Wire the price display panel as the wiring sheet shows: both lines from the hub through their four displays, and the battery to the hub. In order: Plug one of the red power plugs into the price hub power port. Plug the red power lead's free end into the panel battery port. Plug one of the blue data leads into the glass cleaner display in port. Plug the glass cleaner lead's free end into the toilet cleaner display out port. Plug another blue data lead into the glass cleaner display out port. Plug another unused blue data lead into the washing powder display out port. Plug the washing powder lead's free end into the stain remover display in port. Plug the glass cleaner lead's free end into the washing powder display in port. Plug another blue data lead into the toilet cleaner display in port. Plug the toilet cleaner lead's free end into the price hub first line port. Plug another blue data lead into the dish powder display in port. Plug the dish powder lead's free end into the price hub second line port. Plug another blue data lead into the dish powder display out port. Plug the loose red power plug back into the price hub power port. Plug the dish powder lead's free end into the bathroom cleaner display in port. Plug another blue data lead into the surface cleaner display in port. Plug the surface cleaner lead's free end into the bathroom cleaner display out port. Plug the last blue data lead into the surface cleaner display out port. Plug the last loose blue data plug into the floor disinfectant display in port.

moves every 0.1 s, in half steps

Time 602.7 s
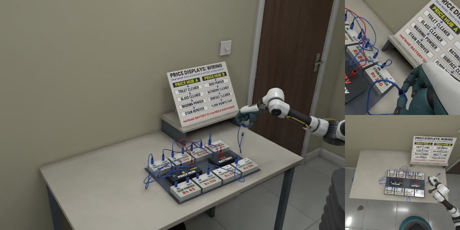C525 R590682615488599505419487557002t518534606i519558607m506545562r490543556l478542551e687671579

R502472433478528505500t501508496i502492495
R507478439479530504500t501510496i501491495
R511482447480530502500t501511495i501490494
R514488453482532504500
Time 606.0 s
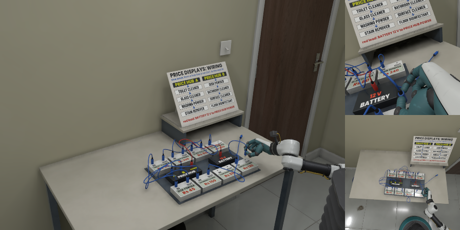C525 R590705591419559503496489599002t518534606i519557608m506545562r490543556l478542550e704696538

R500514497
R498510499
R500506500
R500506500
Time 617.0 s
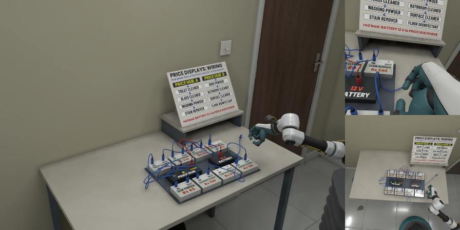C525 R598695599455589498473488596010t517530606i517565608m506543574r490540566l478539560e701686561

R489496540515478474500
R489500543517478475500
R490502548517478475500
R492502552515476474500
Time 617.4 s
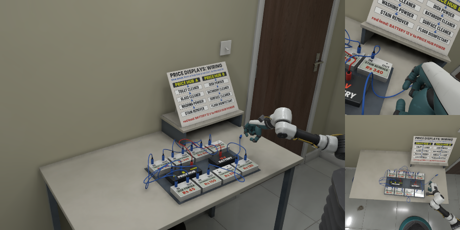C525 R597696607470595502458485589010t517530606i517565608m506543574r490540566l478539560e696682567

R492502555514476476500
R491502559516476477500
R493504563516476477500
R496502566514476476500
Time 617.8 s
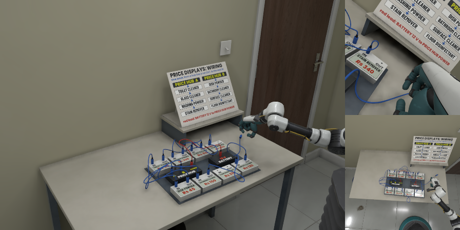C525 R596697622489599509438486577010t517530606i517565608m506543574r490540566l478539560e690678572

R500504568514476476500
R500504571515474478500
R501506572515472478500
R505508575515472478500
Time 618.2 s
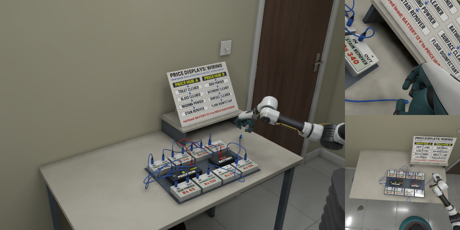C525 R596699636501599517424490564010t517530606i517565608m506543574r490540566l478539560e683674576

R508512577513472480500
R511516577515472481500
R511522573514472483500
R513528564512474484500
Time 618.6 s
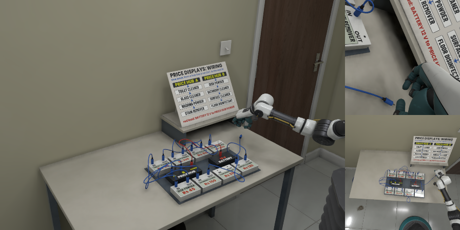C525 R598703653511596526412497547010t517530606i517565608m506543574r490540566l478539560e675669578

R511534547511480489500
R509536530508486493500
R506522512
hold
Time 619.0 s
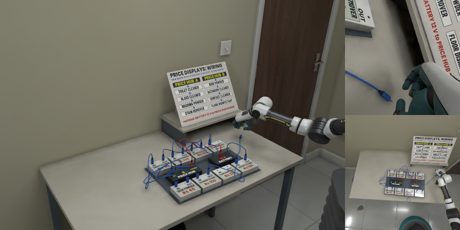C525 R600710661513594532407500537010t517530606i517565608m506543574r490540566l478539560e670668578

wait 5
R502496497
hold
hold
R502494497
hold
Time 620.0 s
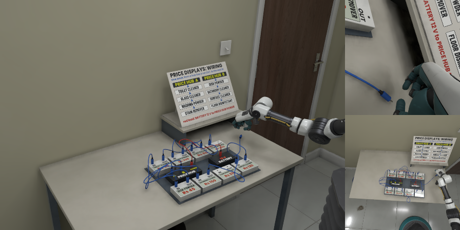C525 R600710661513594532407500537010t517530606i517565608m506543574r490540566l478539560e670668578

hold
R501500496508500496500
R500506497516498492500
R498512496522498492500
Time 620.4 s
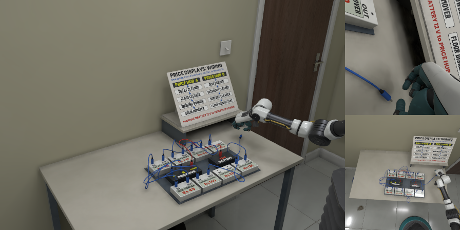C525 R600711661515592537407500537010t517530606i517565608m506543574r490540566l478539560e670669577

R498512496525500491500
R501516496526500490500
R501518496526500490500
R501520496523500490500
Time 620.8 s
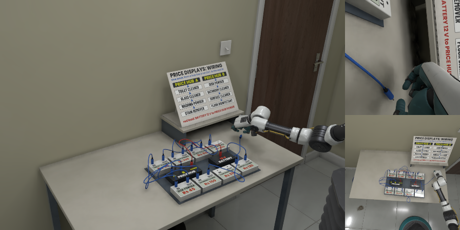C525 R600715662521582553407500537010t517530606i517565608m506543574r490540566l478539560e669674572

R498522496519500492500
R500526497512500494500
R500526497
R502520497503498500500
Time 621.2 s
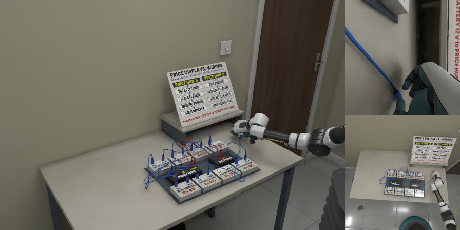C525 R600721662524576560407501537010t517530606i517565608m506543574r490540566l478539560e667677569

R502514497
R502510497
R501506498
hold
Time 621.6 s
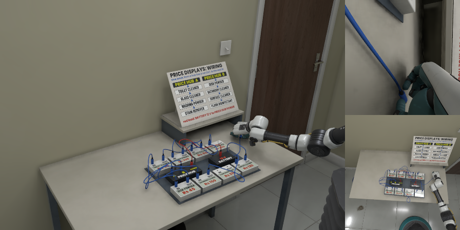C525 R600723662524576561407500536009t517530606i518564607m506543574r490540566l478539560e666677568

hold
hold
Rt500505501i500495501
hold
hold
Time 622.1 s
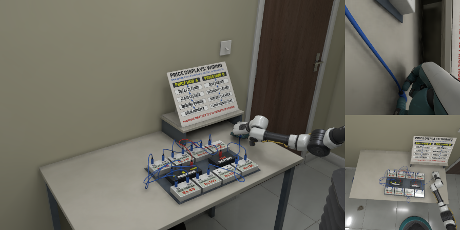C525 R600723662523576561407500536004t517534607i518561608m506543574r490540566l478539560e666677568

Ri501495500
Ri501495500
Ri501495500
Rt501501498i501497498m500500499r500500499l501500499
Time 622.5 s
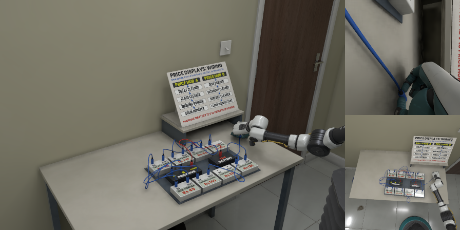C525 R599723662523576561407500536002t517534607i519558608m506543574r490540566l478539560e666677568

Rt501507495i501494495m500500497r500500497l501501497
Rt502511493i502491494
R504492495t501510495m500500497r500500497l501500497
R504484495t502511495i502489495m500500497r500500497l500500498
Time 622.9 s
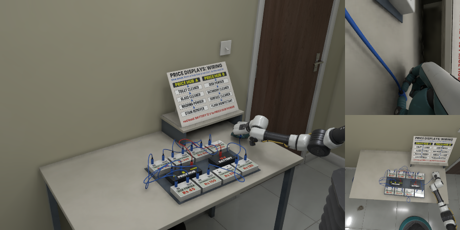C525 R600723662524576560407500536001t518535605i520558607m507543571r490540563l479539557e666677568

R502470497t501509496i501491496m500500497r500500497l500500498
R501456498t500505498i499494498m500500497r500500497l500500498
R501446498t500504498i499496498m500500497r500500497l500501498
R501444496t501504498m500500497l500501498
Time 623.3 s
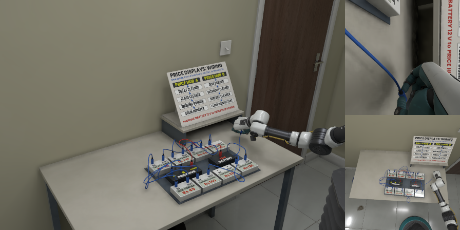C525 R600714662524576561407500536001t517534606i518557608m507543567r491540559l479540553e669677570

R502460497m500500497r500501498l500501498
R501482498l500501498
Rm500501498
Rr499501499l500501499
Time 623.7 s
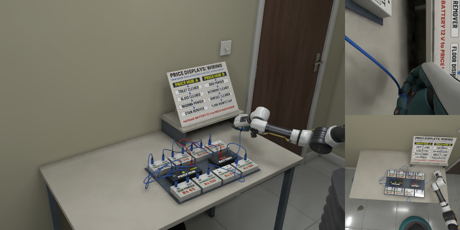C525 R600711662524576560407501536002t518534606i519557608m507544564r491541557l478541551e670676571

Rt500506498i501495498m500501499
R503484490
R507466478499500502500r500502499
R509446459498500503500
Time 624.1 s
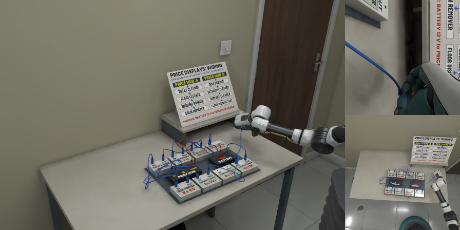C525 R601707659523577560407500536001t517535606i519558608m507545563r490542556l478542551e672676571

R509430441495500506500i501494496
R501424424491498508500t501507497i501492496
R496426418489498511500t501508496i501491495
R491432411484498513500t501510495i502490495
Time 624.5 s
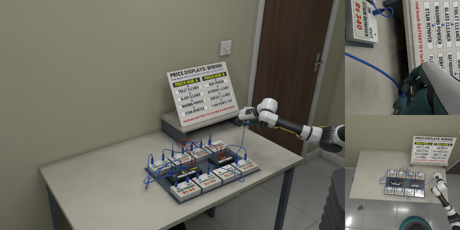C525 R600693643517581556406495535002t517534607i518557608m507545563r490543556l478542551e682676574

R489438410483498515500t501511494i502489494
R489440410482500514500t502512493i503488493
R488442409480500515500
R487446406478500518500
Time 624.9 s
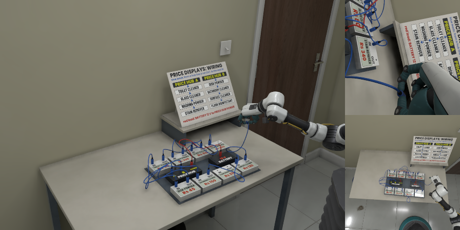C525 R597682625507589545407489535000t517536605i527555608m507545563r490543556l478542551e685675575

R487450403475500519500t502511495
R487452403472502519500
R486456405471502521500
R483460408468504521500t504510495i494490492
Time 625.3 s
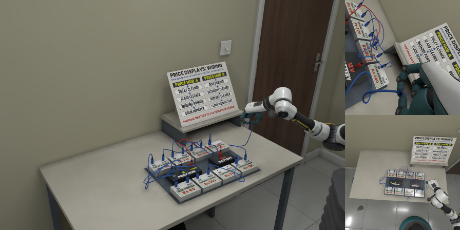C525 R595674607496595530409484538000t516536605i527555608m507545563r490543556l478542551e686675575

R484464411468504521500
R482468417468504521500
R482474422467504520500t505507497i499491494
R480480428467504520500t503505498i499495497m500501499
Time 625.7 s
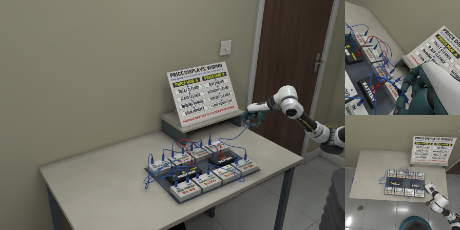C525 R590668587480598506413480546001t519534607i519556608m507545563r490543556l478542551e682677572

R479484433468504518500
R475492437466502517500
R472498442466502517500
R470504448466504517500
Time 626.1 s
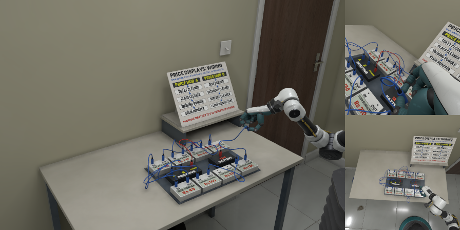C525 R585667576469594486417481552002t520534607i519556608m507546562r490543556l478542551e679681567

R466510453465504516500
R461520456465502516500
R456530463466502514500
R451542469466502514500
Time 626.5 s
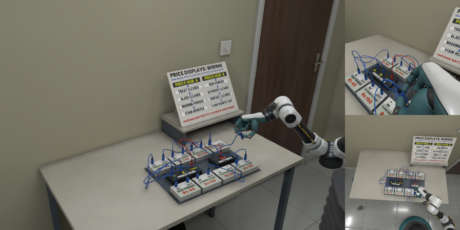C525 R576672565458583462420487558002t520534607i519556608m507546562r490543556l478542551e677687559

R442554477466502514500
R437570486470500512500t499507497
R437578496474500510500t499508496i501494497
R443582508481500508500t500509495i502493496
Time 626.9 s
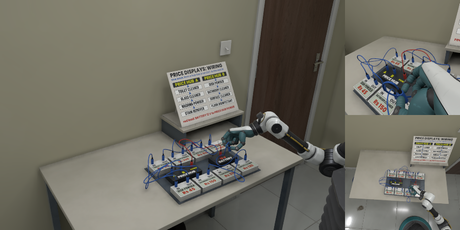C525 R564684563453570447421493560002t519534607i518557608m507546562r490543556l478542551e674691550

R449578516488500506500t501510494i502491495
R460568519495502503500t501511494
R471556518498502503500t500512494i501489494
R484536513
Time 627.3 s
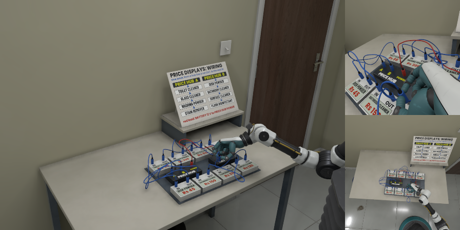C525 R554700566451565442421495561002t519534607i518557608m507546562r490543556l478542551e669692547

R493514505
R500500500t501510495i502491495
Rt500507497i501494497
Rt500505497i501495497
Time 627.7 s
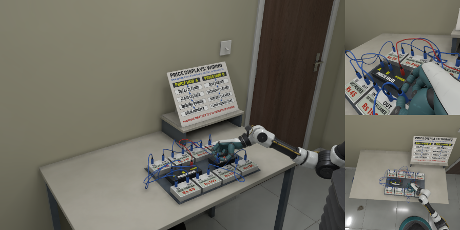C525 R554702567451565442421494561002t519534607i518557608m507546562r490543556l478542551e669692547

hold
hold
R501498496496500502500
R499502494493498505500
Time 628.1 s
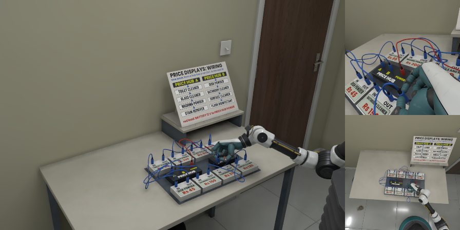C525 R554702567450564441421495561002t518534606i518557608m507546562r490543556l478542551e669692547

R501508496492498507500
R501512496494500508500
R502516497495500506500
R501520496
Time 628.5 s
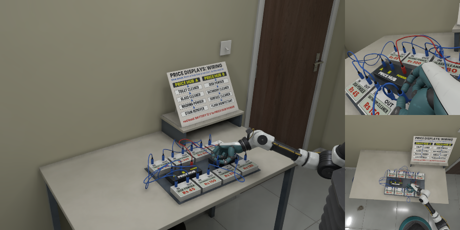C525 R554705566448559438421494561002t518534606i518557608m507546562r490543556l478542551e671692547

R501518498
R501512498
R501504498
hold
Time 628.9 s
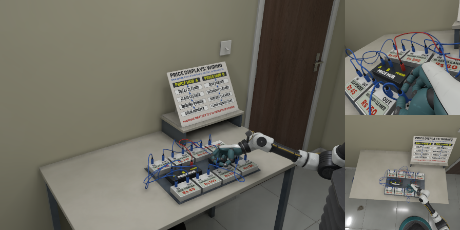C525 R554708566448559438421494561002t518534606i518557608m507546562r490543556l478542551e671692547

hold
hold
hold
R499498494499500502500
R498500493
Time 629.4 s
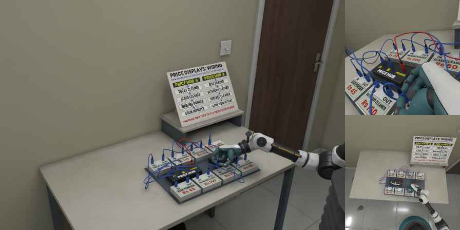C525 R553708566448558438421494561002t518534606i518557608m507546562r490543556l478542551e671692547

R499502494500500503500
R501504496
R502506497t500507497i501494497
R501506498t500508496i502493496
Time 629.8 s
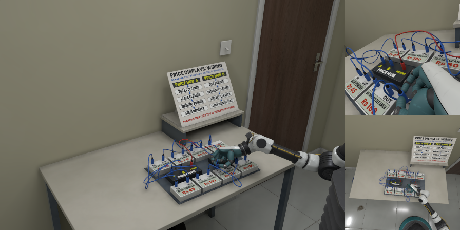C525 R553709566447558438421493561002t518534606i518557608m507546562r490543556l478542551e671693546

Rt500509495i502492495
Rt501511495i502490495
Rt501512494i501489494
Ri501488493
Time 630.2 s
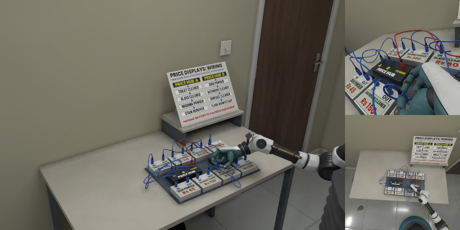C525 R553710566447559439421493561002t518535606i518557608m507546562r490543556l478542551e671693546

hold
hold
hold
hold
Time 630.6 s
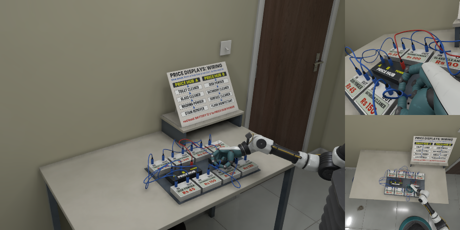C525 R553710566447559439421493561000t517535606i524555608m507546562r490543556l478542551e671693546

hold
Rt503514493i497487492m500499501
R501500498t505522486i499481485r500500501l500500501
R501502498t505525483i501477481
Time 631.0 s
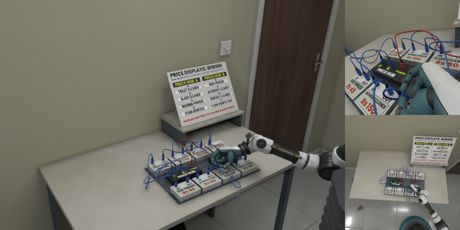C525 R553710566447559439421493561000t516536606i520557609m507545563r490543556l478542551e671693546

R501508498t506526482i504475479
Rr500500499l501500499
hold
hold
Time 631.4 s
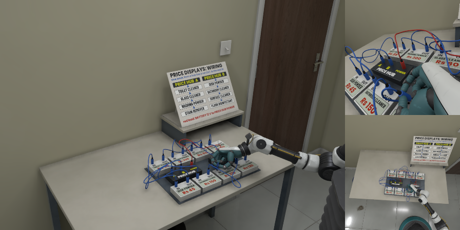C525 R553710565447559439421492561000t516537605i519556609m507545563r490543556l478542551e671693545

hold
R503490500t505522486i505478483m500501499
R503478500t504519489i504480486
R500478500t504517491i503482488
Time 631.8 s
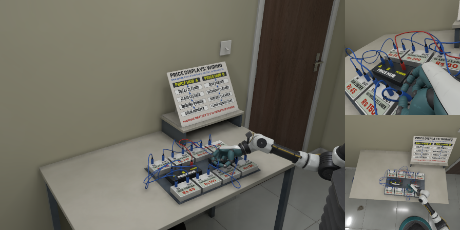C525 R553708566447559439421493561000t515537605i519556609m507546562r490543556l479542551e671693546

Rt504516491i503483489
Rt504512494i503487492r499501499
Rt503507497i501491495m500500499l500500499
Rt503506498i502492496
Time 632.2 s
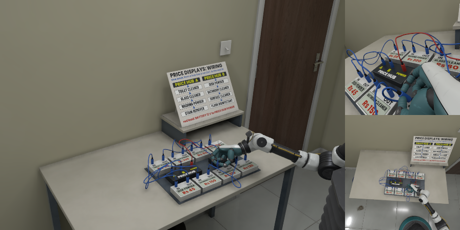C525 R553708566447558438421493561001t516535606i518556609m507546562r490543555l478542550e671693546

Rm500499500l500500501
Rt502507497i501493496m500500501l500500501
Rm500500501
hold
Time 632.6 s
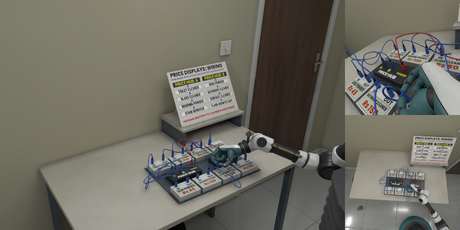C525 R553708566447558438421493561001t517535607i518556609m507545562r489543555l478542551e671692546

hold
hold
R507472498t501506497i501494496
R515446497501500498500i501494497r500500501
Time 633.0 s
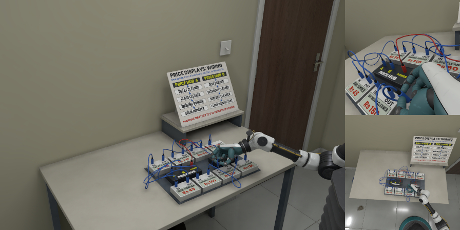C525 R554704566447558438421493561001t517535607i518556609m507545562r489543555l478542551e671692547

R530418501507500495500t500505498i501495497m500499501l501500501
R545408505513502493500r500499501
R560416514521504489500t501506497i501494497
R568436520528504484500t501507497i501493496
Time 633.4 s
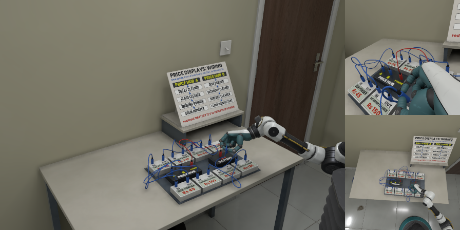C525 R564689569450568447422491562001t516535607i518557609m507544563r490543557l478542551e677691553

R567458528532502482500m500501500
R561478533535502482500t501508496r500501499
R556494539536500480500i502492496
R551502542536500480500i502492495l500500499
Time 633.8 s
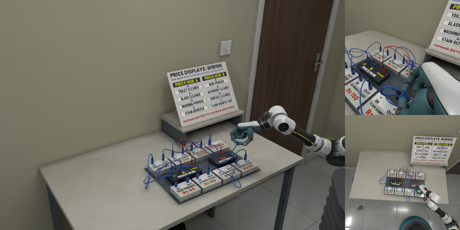C525 R576685576458583464421487560001t516535606i518557609m507545563r490543556l478542551e685686562

R544506547533498480500t501507497i501493496m500500499
R540510552533498480500t501505498i500495497
R537514560532498479500t501504498i500496498m500499501r500499501l501499501
R536518564532496479500m500499503r500499502l501499502
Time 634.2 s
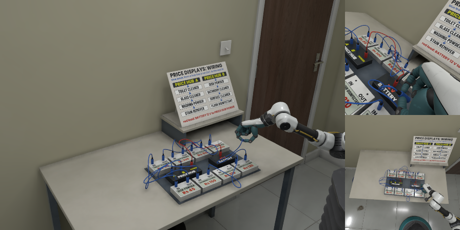C525 R586689590473595487418484555001t516535606i518557609m507545563r490543556l478541551e691681569

R534518570533494478500m500499503r500499503l501499502
R532520576533494478500t501505498m500500502
R530522585530494478500
R531524590529494477500t501506497i501494497
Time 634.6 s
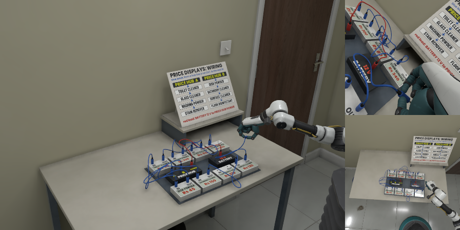C525 R593694608489599508413486548001t516535606i518557609m507544566r490542559l479541553e694676574

R530522595526494477500m500500499r500500499
R530522598525494479500t501507496m500500498r500501498l500501499
R530522598522496482500t501508496i502493496
R530524595519496482500i502492496m500501498r500501498l500501499
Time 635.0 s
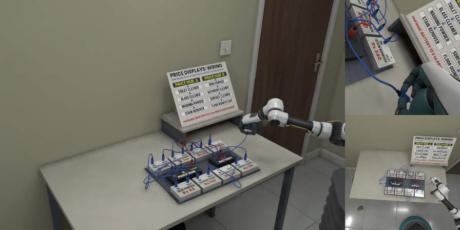C525 R599699626501598522410492543001t516535606i519557609m507544564r490543557l478541552e694671578

R531526596516496482500
R531528596514496486500l500500499
R534532596513496487500
R535536591510496490500
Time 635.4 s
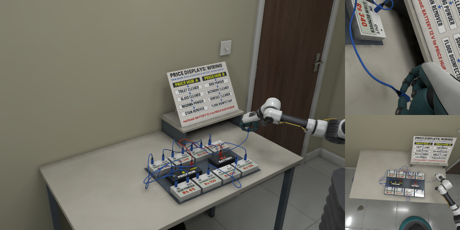C525 R606706647511594532408498540001t516535606i519557609m507545563r490543556l478542551e690669580

R534538586508498493500
R530540575507500495500
R525538555505500497500
R519532538
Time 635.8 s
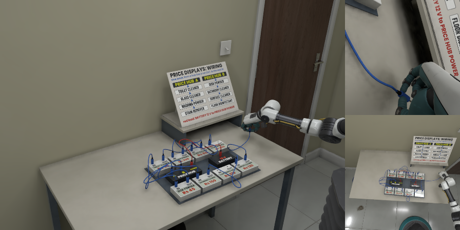C525 R613716665516592535408501539001t516535606i519557609m507545563r490543556l478542551e683668581

R511516519
R503502505t501507497i500493496
Rt501505498i500495497
R501496496t501504498i500496497m500499502r500499501l501500501
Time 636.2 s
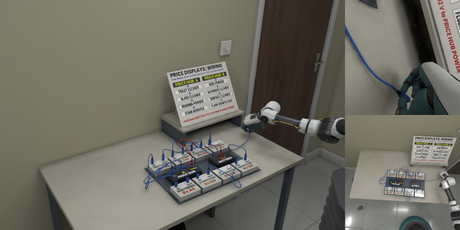C525 R614717667515592536408500538001t515535606i518557609m507545563r490543556l478542551e681668580

Rm500499503r500499502l501499502
R500504497r500499502
R500516497i501495498m500500502l500499502
R500522497
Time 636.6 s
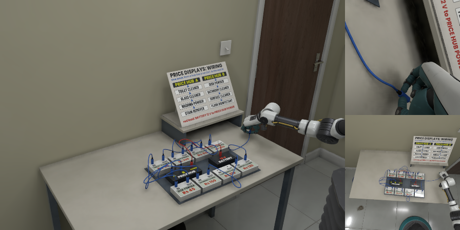C525 R614719667515592536408500539001t516535606i518557609m507544566r490542558l478540553e680669580

R501518496
R501510498
R502506497
R502502497t500502499i500498499
